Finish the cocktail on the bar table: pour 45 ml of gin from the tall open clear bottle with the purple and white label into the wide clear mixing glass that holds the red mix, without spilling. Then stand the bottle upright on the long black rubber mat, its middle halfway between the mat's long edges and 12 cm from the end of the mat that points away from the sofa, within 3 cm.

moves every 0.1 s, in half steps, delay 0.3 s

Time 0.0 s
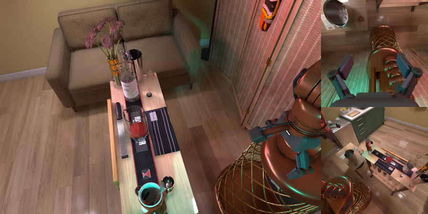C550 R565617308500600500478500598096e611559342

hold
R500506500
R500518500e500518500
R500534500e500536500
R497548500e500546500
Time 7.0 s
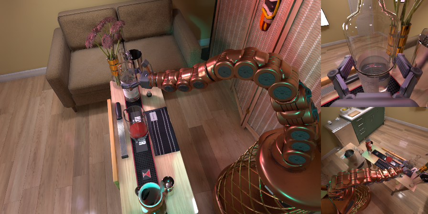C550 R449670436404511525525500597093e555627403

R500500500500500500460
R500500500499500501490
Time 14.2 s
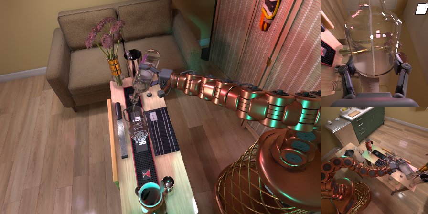C550 R472653423406500533500400501073e564629357

hold
hold
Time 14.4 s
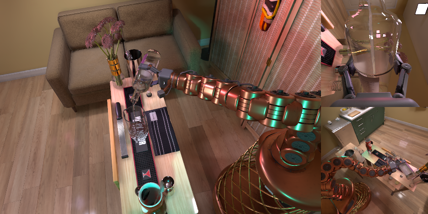C550 R472653423406500533500400501073e564629357

hold
hold
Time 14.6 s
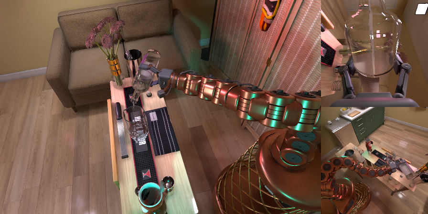C550 R472653423406500533500400501073e564629357

hold
hold
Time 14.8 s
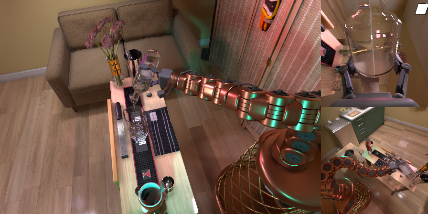C550 R472653423406500533500400501073e564629357

hold
hold
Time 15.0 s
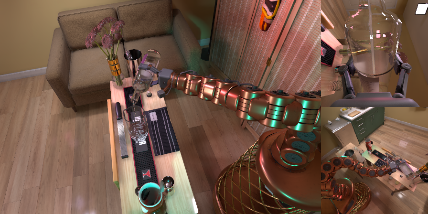C550 R472653423406500533500400501073e564629357

hold
R500490500493500502500
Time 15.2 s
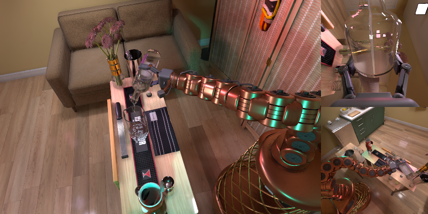C550 R472653423406500533500400501073e564629357

R500486500486500503500
R501484501486500503500
